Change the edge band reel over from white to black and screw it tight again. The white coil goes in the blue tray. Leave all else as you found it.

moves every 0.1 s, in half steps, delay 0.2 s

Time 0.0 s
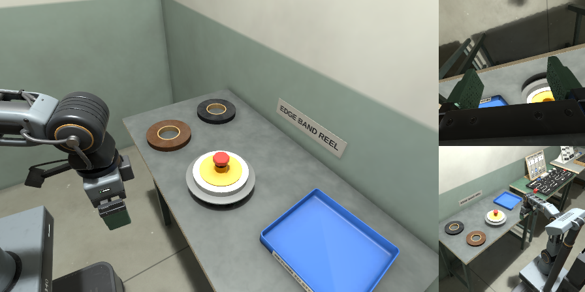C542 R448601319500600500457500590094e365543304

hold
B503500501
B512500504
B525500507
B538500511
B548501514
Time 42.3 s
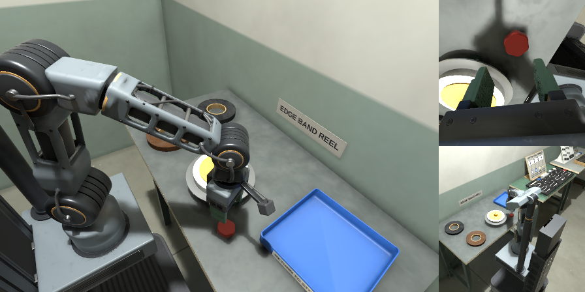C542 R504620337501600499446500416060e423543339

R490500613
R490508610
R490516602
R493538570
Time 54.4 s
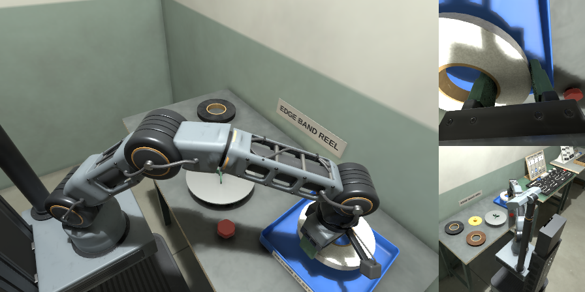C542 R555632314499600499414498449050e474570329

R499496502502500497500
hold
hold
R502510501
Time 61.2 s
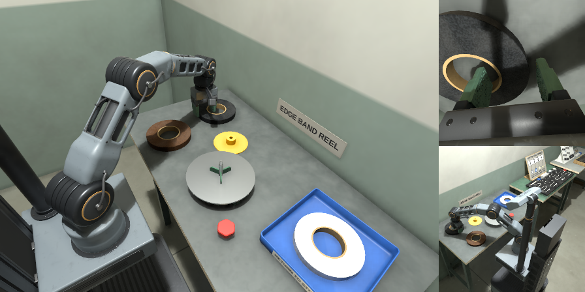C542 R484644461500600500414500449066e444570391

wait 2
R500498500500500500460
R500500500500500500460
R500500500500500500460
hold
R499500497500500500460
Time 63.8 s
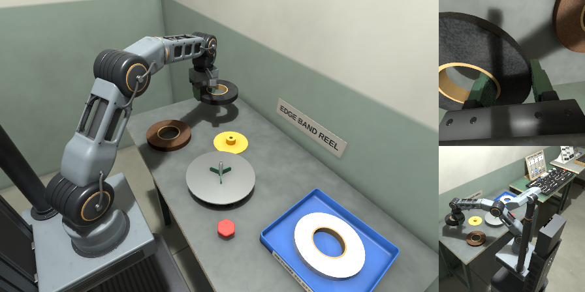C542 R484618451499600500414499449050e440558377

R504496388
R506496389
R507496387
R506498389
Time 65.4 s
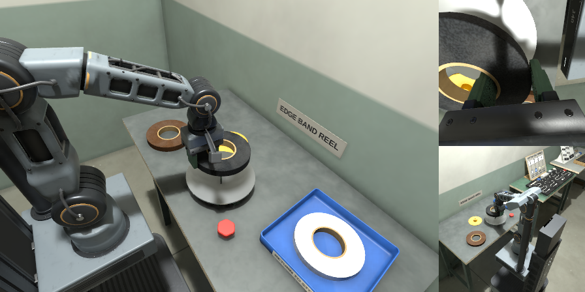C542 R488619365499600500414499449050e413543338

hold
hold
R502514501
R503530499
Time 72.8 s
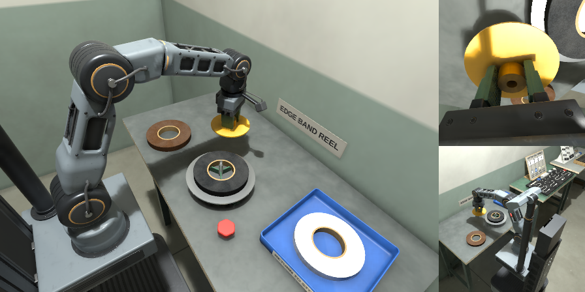C542 R507615401500600500456500410035e439549356

R479500394
R480500397
R481504403
R487514429
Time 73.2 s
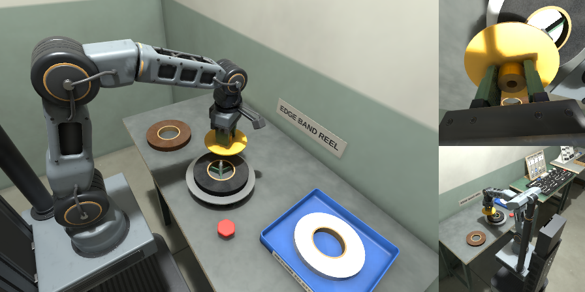C542 R502615379500600500456500410035e429544346

R492522458
R497518482
hold
hold
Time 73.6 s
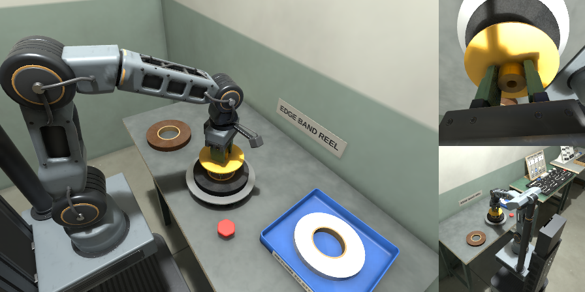C542 R501618372500600500456500410035e426544343

hold
R502514501
R501526503
R499532502
R500532500
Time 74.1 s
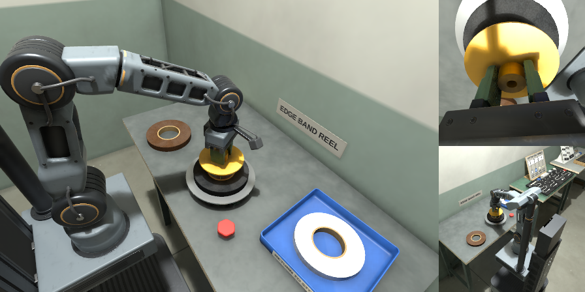C542 R501621372500600499456500410035e427544343

R500532500
R500528500
R500524500
R500522500
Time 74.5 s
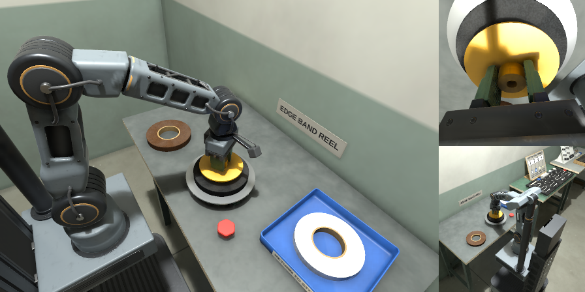C542 R501628372500600500456500410035e429544344

R500514500
hold
hold
R500504500500500500521
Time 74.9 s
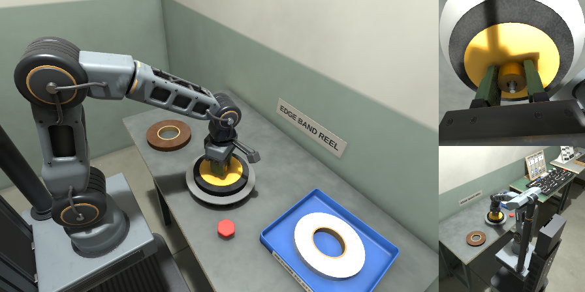C542 R501630372500600500456500410035e430544344

hold
hold
hold
hold
hold
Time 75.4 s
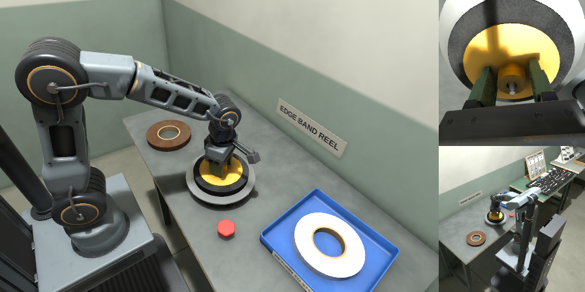C542 R501631372500600500456500410057e430544344

R500490500
R500470500
R500448496500502500506
R503434488
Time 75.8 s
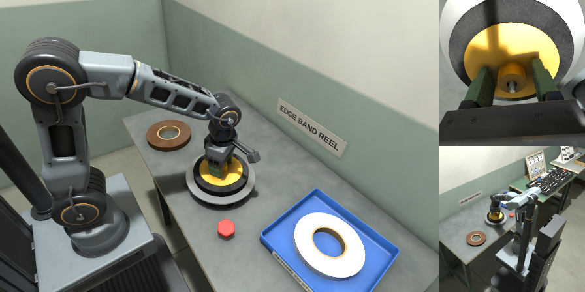C542 R501628372500600500456500410056e429544344

R505442464500502500500
R507472430500504500500
R508498405500508500500
R508510397500508500500
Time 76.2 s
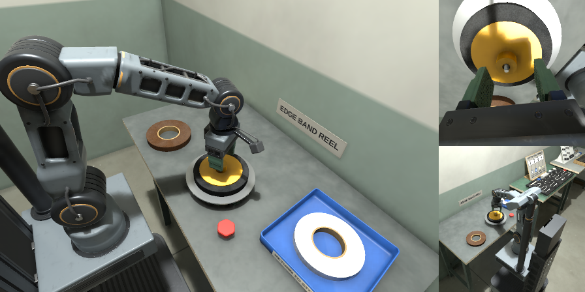C542 R502618361500600500453500412062e424543341

R509512396500508500500
R512514395499508502500
R509528403499508502500
R507550418498506499500
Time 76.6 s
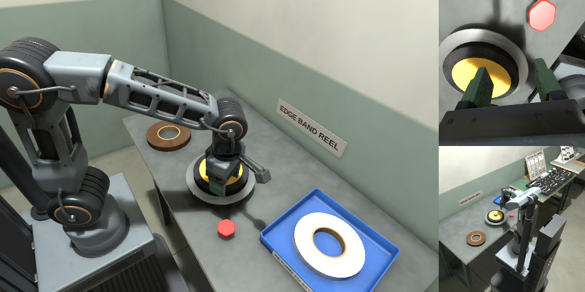C542 R503620343500600500448500414062e424543339

R505560445498504499500
R503554472
R501538491
R499518497
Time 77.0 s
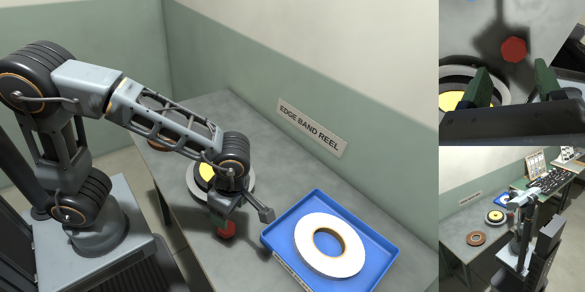C542 R504631330500600500446500416062e429544337

hold
hold
hold
R500516500
R500532500
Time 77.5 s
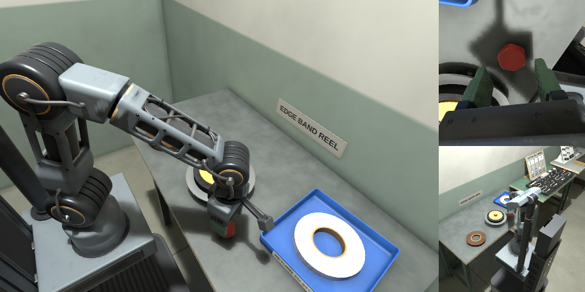C542 R504633330500600500446500416062e430544337

R500548500500498500500
R500552500
R500546500
R501534498
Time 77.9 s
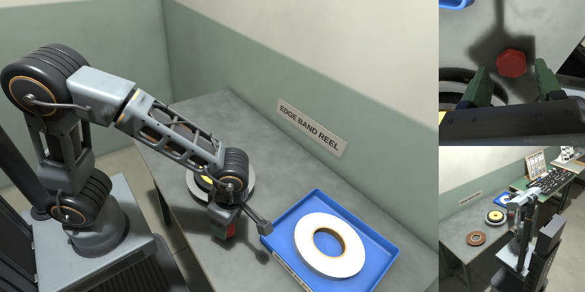C542 R504640330500600500446500416062e434545337

R500518500
hold
hold
R500498500500500500460
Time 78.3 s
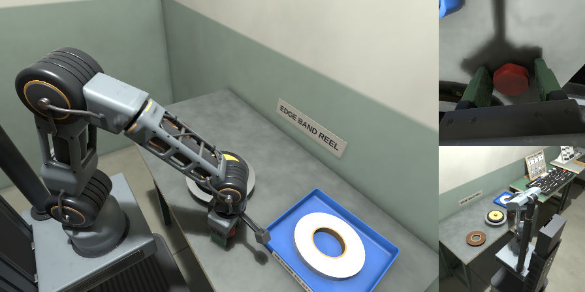C542 R504646330500600500446500416062e437546337

R500500500500500500460
R500500500500500500460
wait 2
R500500500500500500460
R500500500500500500460
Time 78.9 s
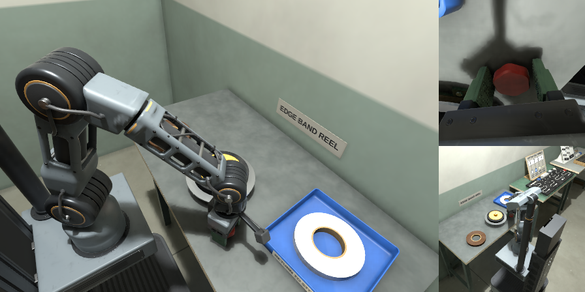C542 R504646330500600500446500416046e437546337

R500500500500500500490
R500500500500500500490
R500500500500500500490
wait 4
R500478500
R500452500
R500422500
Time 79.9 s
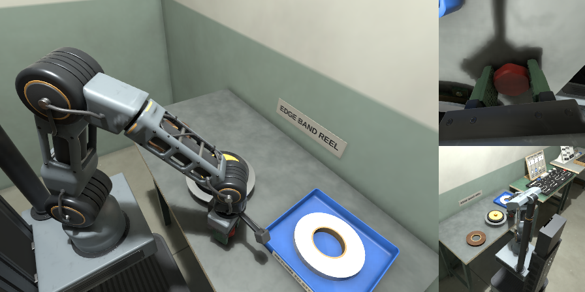C542 R504644330500600500446500416045e436546337

R501404503500498500500
R499396518500492500500
R495404539500482500500
R494430569501468503500
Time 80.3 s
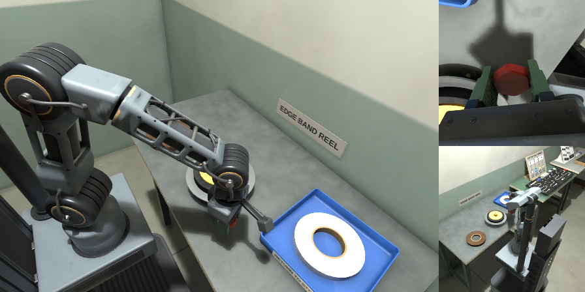C542 R504626331501600500448500414045e427544338

R493458594501456503500
R491484609502450501500
R489496612500450500500
R490502613500450500500
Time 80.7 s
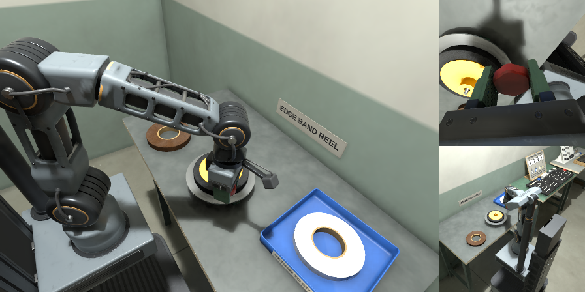C542 R503616346500600499470499405045e422543339

R493504605502452501500
R493516578502462501500
R496524546503478499500
R498520522503490499500
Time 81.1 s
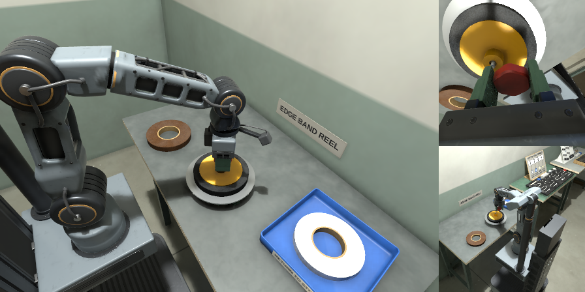C542 R501616368500600499504499400045e425543342

hold
hold
hold
R499508497
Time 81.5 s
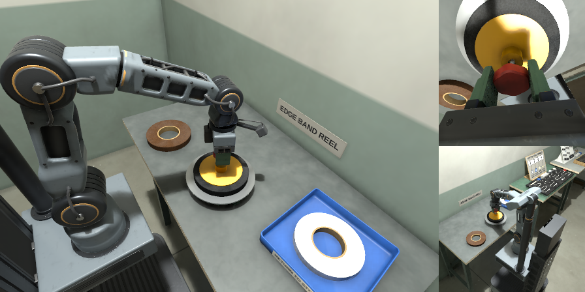C542 R501619372500600500511500401045e426544343

R499518497
R501522498
R502520501
R500512500
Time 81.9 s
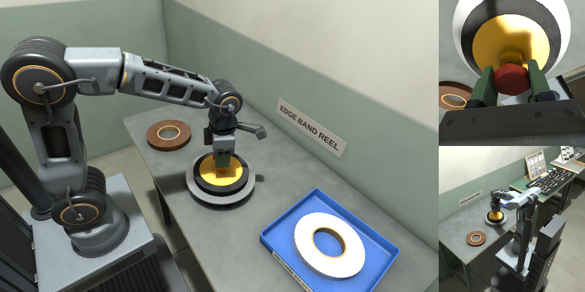C542 R501622371500600500511500401045e427544343

hold
hold
R501506498500544500500
R501506498500590500500
R500506500500612500500
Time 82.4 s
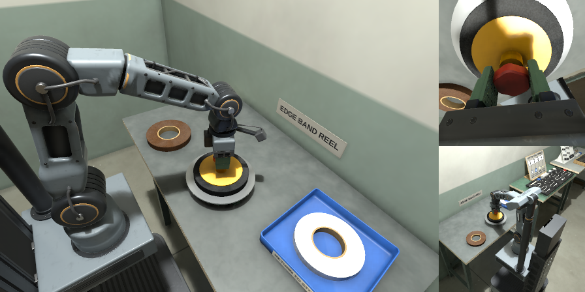C542 R501623372500600500501500400045e427544343

R500506500500612500500
R500506500500614500500
R500506500500614500500
R500506500500612500500
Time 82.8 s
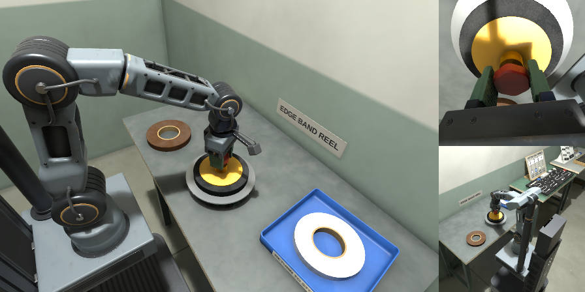C542 R501623372500600500428500430045e427544343

R500506500499614502500
R500506500500614500500
R500506500500612500500
R502506501499612502500
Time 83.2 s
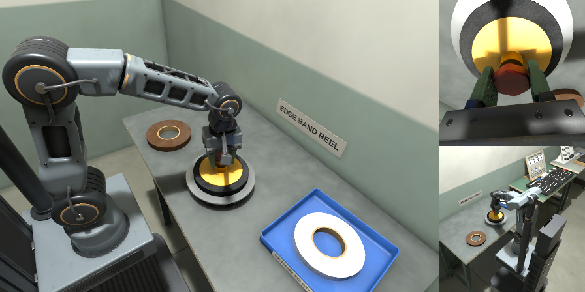C542 R501623371500600500400500503045e427544343

R502506501500612500500
R502506501500614500500
R502506501500614500500
R503506499500614500500
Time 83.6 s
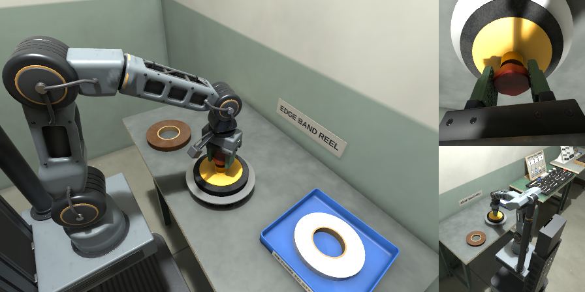C542 R500623371500600500426500567045e427544343

R503506499500612500500
R503506499500614500500
R503506499500612500500
R503506499500614500500
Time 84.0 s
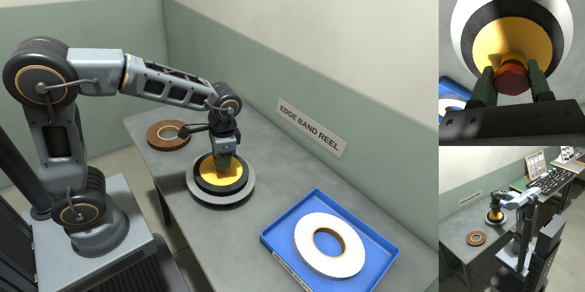C542 R500623372500600500496500600045e427544343

R503506499500614500500
R503506499500614500500
R503506499500612500500
R501506498500612500500
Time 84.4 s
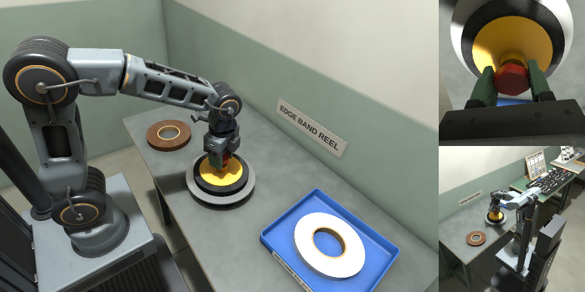C542 R500623372500600500577500564045e427544343

R501506498500614500500
R501506498500614500500
R501506498500606500500
R501506498500568500500
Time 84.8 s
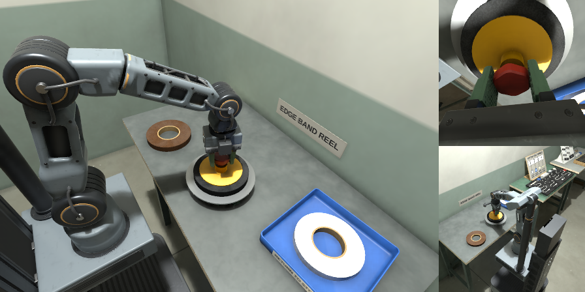C542 R501623372500600500599500489045e427544343

R501506498500528500500
hold
hold
R501504498500500500510
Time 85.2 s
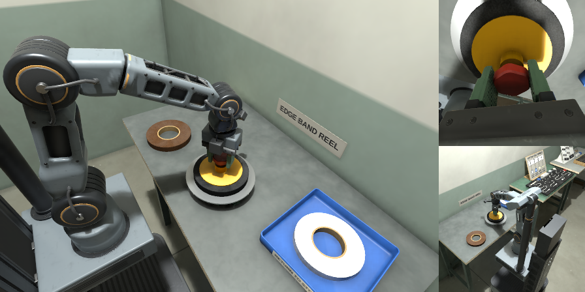C542 R501623372500600500592500460045e427544343

R501502498
R501500498
hold
hold
R500500500500494500500
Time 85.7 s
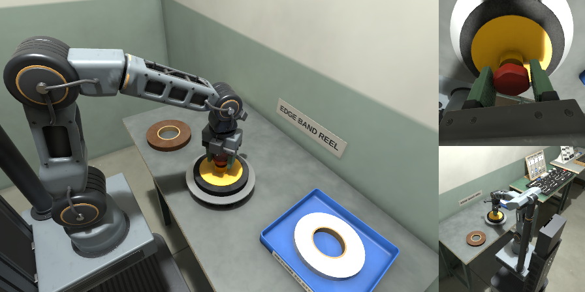C542 R501623371500600500592500460055e427544343

R500500500500456500500
R500500500500414500500
R500500500500392500500
R500500500500390500500
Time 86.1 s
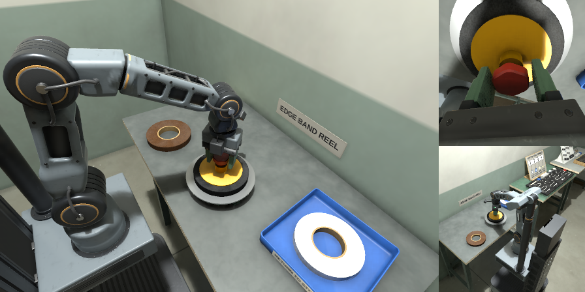C542 R501623371500600500599500489055e427544343

R500500500500388500500
R500500500500388500500
R500502500500388500500
R500502500500388500500
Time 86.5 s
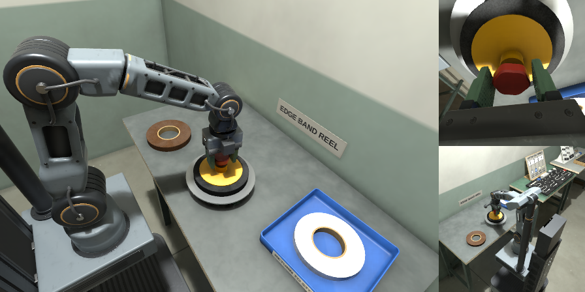C542 R501623372500600500583500556055e427544343

R500500500500390500500
R500500500500388500500
R500500500500388500500
R500500500500388500500
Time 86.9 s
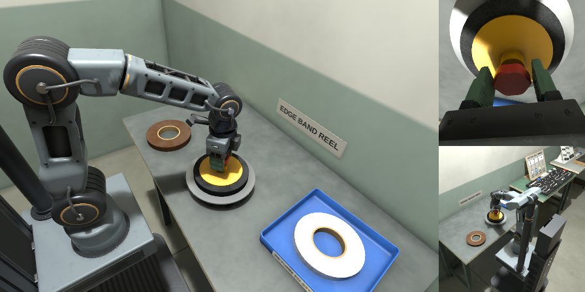C542 R501623372500600500517500599055e427544343

R500500500500390500500
R500500500500388500500
R500500500500388500500
R500500500500388500500
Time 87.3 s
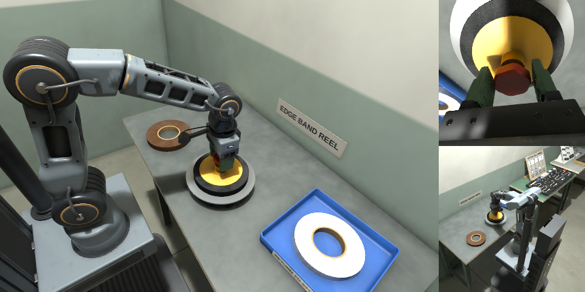C542 R501623372500600500441500580055e427544343

R500500500500388500500
R500500500500388500500
R500500500500388500500
R500500500500390500500
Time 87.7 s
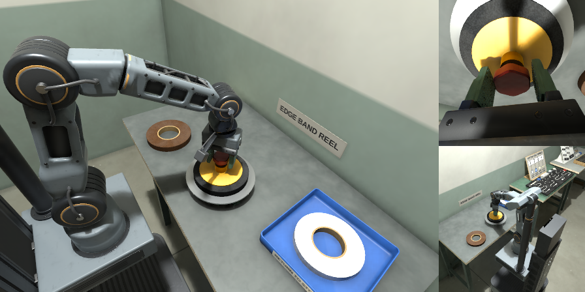C542 R501623372500600500401500512055e427544343

R500500500500390500500
R500500500500390500500
R500500500500388500500
R500500500500388500500
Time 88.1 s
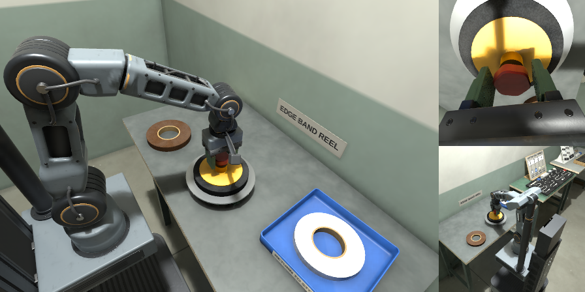C542 R501623372500600500422500437055e427544343

R500500500500388500500
R500500500500396500500
R500500500500434500500
R501500498500474500500
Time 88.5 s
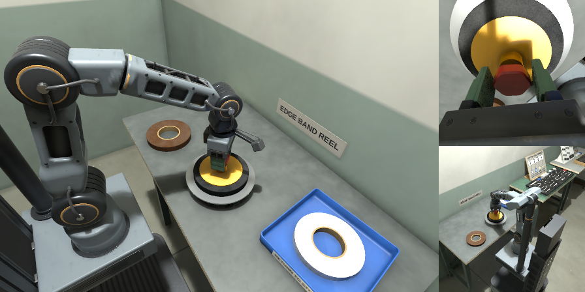C542 R501623372500600500499500400055e427544343

hold
R500500500500500500460
R500500500500500500460
R500500500500500500460
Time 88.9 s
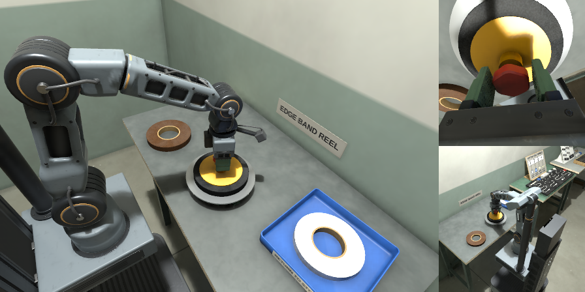C542 R501623372500600499511499401055e427544343

hold
R500500500500500500460
R500500500500500500490
R500500500500508500490
R500500500500546500490
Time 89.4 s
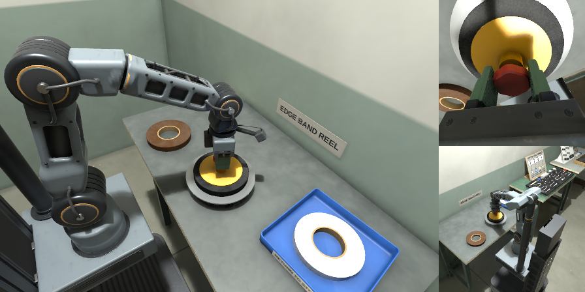C542 R501623372500600500511500401045e427544343

R500500500500586500500
R500500500500608500500
R500500500500612500500
R500500500500610500500
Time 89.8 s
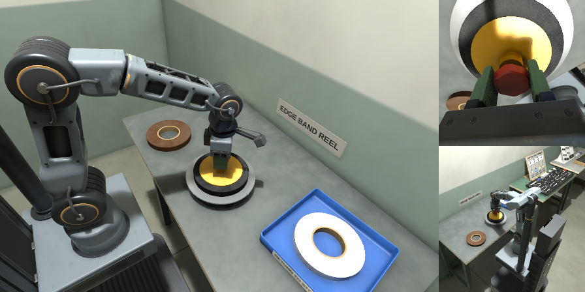C542 R501623372500600500471500404045e427544343

R500500500500612500500
R500500500500612500500
R500500500500612500500
R500500500500612500500
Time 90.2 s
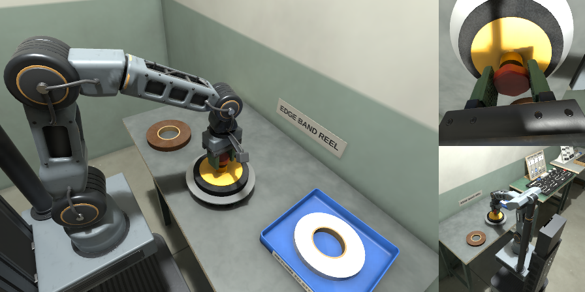C542 R501623371500600500411500455045e427544343

R500500500498612499500
R502500501498612499500
R502500501500612500500
R502500501500612500500
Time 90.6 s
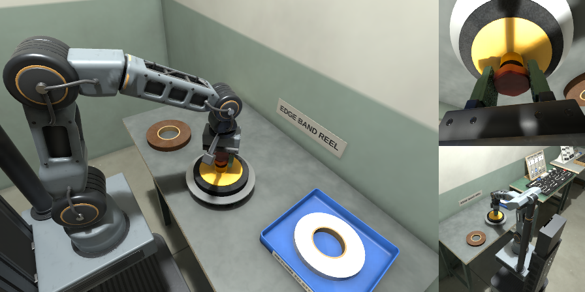C542 R500623371500600500409500542045e427544343

R502500501500612500500
R503500499500612500500
R503500499499610502500
R503500499499610502500
